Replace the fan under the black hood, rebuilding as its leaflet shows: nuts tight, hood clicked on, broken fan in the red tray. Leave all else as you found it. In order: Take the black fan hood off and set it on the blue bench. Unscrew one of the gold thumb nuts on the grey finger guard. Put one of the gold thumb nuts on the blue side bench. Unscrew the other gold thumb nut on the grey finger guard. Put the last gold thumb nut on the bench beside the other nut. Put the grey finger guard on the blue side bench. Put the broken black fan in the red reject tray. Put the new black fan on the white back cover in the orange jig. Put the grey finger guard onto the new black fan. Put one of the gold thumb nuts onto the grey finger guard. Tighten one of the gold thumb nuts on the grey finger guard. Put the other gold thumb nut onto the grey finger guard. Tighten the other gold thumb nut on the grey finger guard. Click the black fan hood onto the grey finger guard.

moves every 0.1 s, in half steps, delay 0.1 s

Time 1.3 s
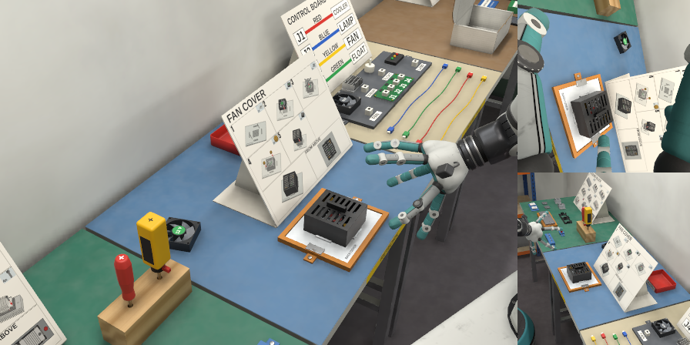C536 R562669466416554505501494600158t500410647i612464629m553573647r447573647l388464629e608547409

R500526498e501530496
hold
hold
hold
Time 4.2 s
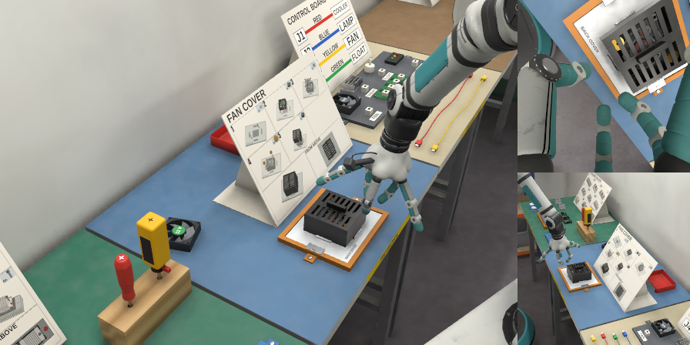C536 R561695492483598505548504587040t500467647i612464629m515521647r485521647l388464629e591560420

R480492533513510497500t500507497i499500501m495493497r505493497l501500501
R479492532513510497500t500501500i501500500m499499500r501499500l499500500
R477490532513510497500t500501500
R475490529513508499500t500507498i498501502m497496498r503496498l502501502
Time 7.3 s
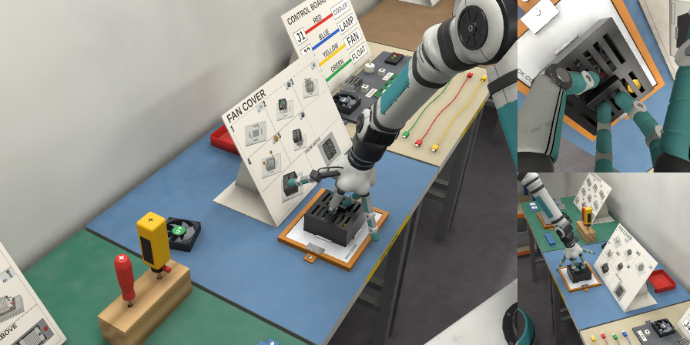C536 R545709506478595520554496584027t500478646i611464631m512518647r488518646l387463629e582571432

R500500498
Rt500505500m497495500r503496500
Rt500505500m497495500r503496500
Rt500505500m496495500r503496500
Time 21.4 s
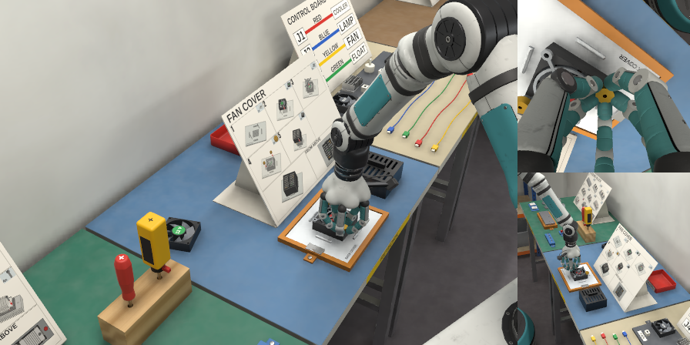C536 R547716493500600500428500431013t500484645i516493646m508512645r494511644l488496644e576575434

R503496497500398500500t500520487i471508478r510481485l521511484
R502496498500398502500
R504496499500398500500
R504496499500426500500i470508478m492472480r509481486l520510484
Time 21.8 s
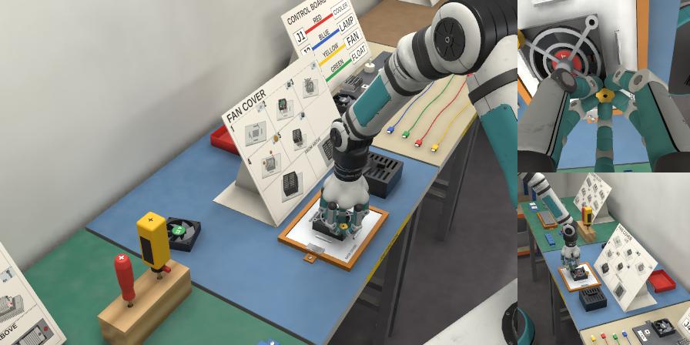C536 R547716493500600500498500400013t500485645i516493646m509512645r494511644l488496644e575575434

R502496500500468500500
Rt501517490i474507482m495474484r506484490l517509488
Rt501515491i476507484m497477486r504486492l514507490
R502496500500500502500t501513492i478506486m495480488r504489493l512506492
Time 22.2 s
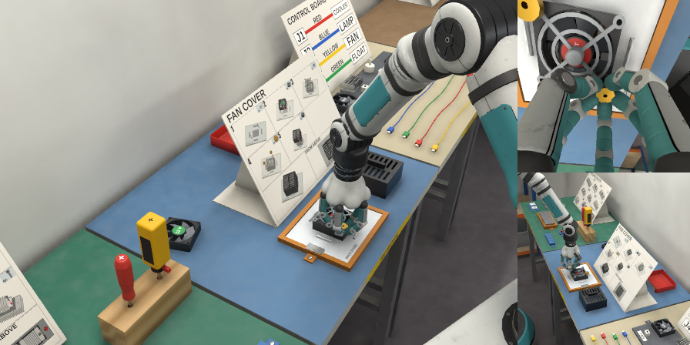C536 R547716493501600500522500402013t500484645i516493646m509512645r493511645l488496644e575575434

Rt500507496i489503494m497491495r502494497l506503496
R502496498500504500500t500501500i499500500m499500500r501500500l500501500
R502496498500508500500t500499500i500499500m501500500l500501500
R502496498500510500500r500500499l500500499
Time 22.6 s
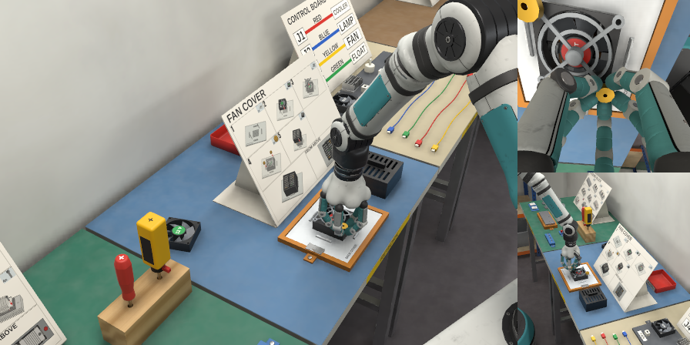C536 R547716493500600500520500402017t500483646i518493647m509514646r492513646l486495645e575575434

R502498500500536500500t500500499i500500499m501499499r499500499l500500499
R502498500500574500500t500499499i501500499m501500499r499501499l499500499
R502498498500596500500t500495499i504499499m503504499r496504499l494498500
R502498498502602500500t500494501i506499500m504506500r495506501l491497501
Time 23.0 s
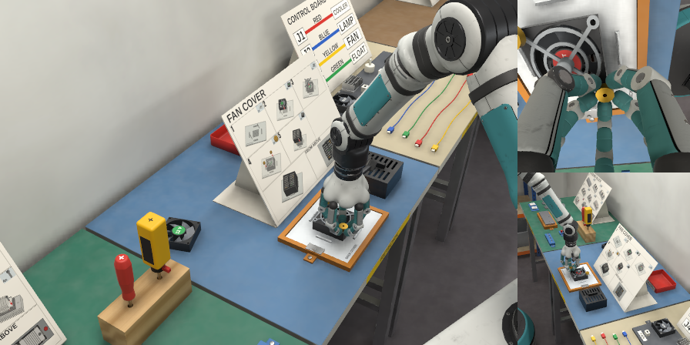C536 R547716493500600500481500402019t500481645i519492646m511514646r491514645l485496645e575575434

R500498498502602500500i504500501l492497502
R500498498500602502500m502503501r497503502l496498502
R502498498500602502500
R502498498500602500500
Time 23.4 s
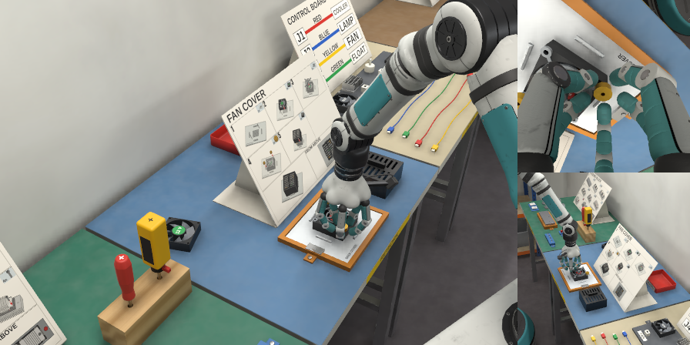C536 R547715493500600500417500444032t500476646i523492647m515520646r487519646l477492646e576575433

R502500498498604500500
R502500498500604500500
R502498500500602500500
R500496500500602500500
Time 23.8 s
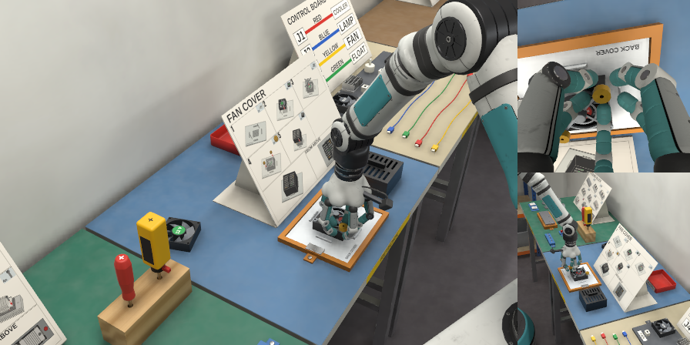C536 R547715493500600500404500529032t500476646i523492647m515520646r486519647l477492647e575575433

R502498498500602500500
R502500498500602502500
R502498500500602502500
R502498500500602500500
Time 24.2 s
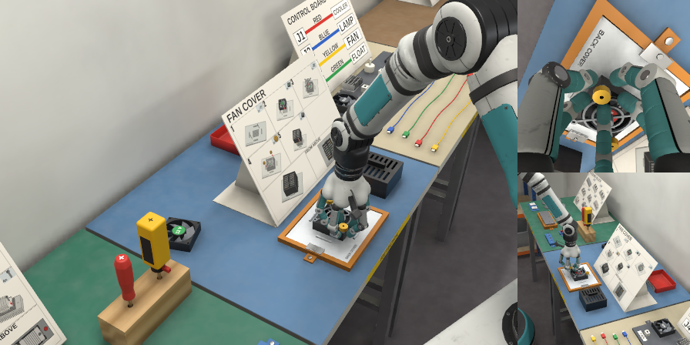C536 R547716493500600500445500583032t500476646i523492647m515520646r486519647l477492647e576575433

R500498498500602500500
R500498498500602500500
R502498498500602500500
R502498498500604500500
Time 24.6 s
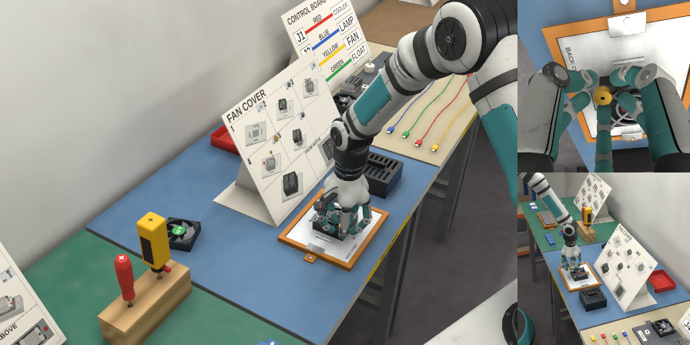C536 R547715493500600500520500598032t500476646i523492647m515520646r486519647l477492647e575575433

R502498498500604500500
R502498500500602500500
R502498500502602500500
R502498498502602500500
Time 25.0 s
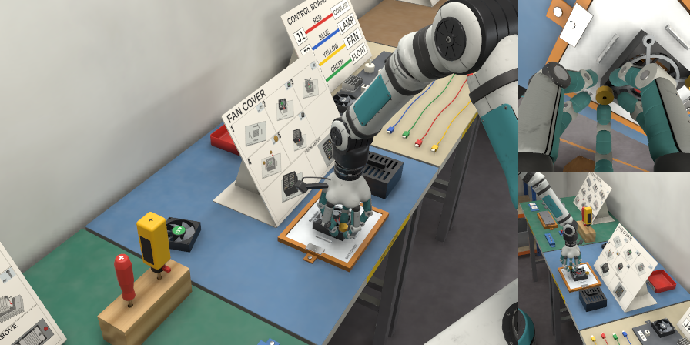C536 R547715493500600500584500555032t500476646i523492647m515520646r486519647l477492647e575575434

R500498498500602500500
R500500498500602502500
R502500500500602500500
R502498498500602500500
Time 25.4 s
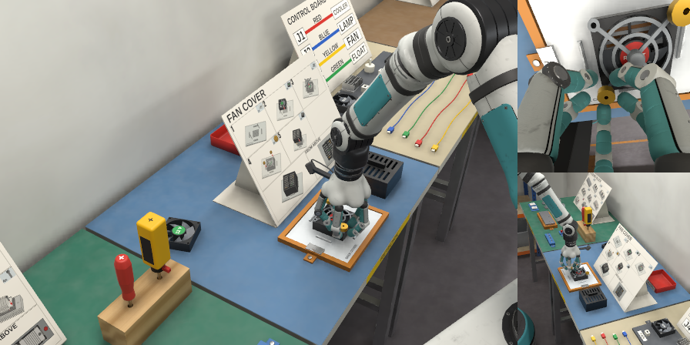C536 R547716493500600500598500479032t500476646i523492647m515520646r486519647l477492647e576575433

R502498498500602500500
R502498498500590500500
R502498500500550500500
hold
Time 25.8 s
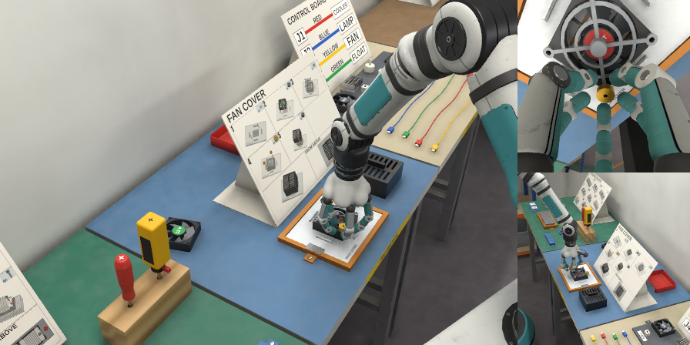C536 R547716493500600500562500422032t500476646i523492647m515520646r486519647l477492647e576575434

R500498498500502500500
hold
hold
R504500501502498500500t500502500i497501500m499499500r501498500l502501500
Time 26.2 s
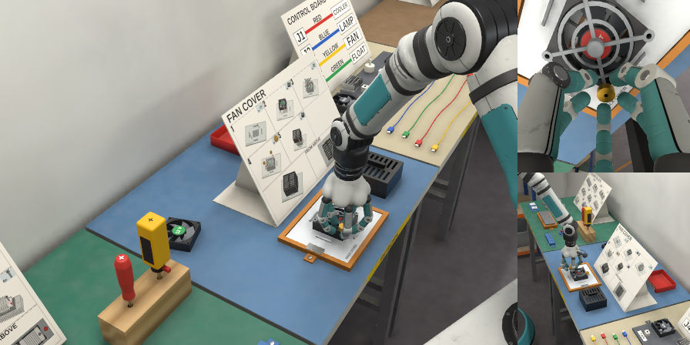C536 R547715493500600500560500420032t500476646i523492647m515520646r486519647l477492647e575575434

R506500501502494500500t500506500i494502500m497496500r503495500l506502500
R504498499500490500500t500509500i495502500m495493500r503496500
R502498498500482500500t500505500i495502500m494492500r503496500l505502500
R502498498500450500500t500505500i495502500m497496500r503496500l505502500
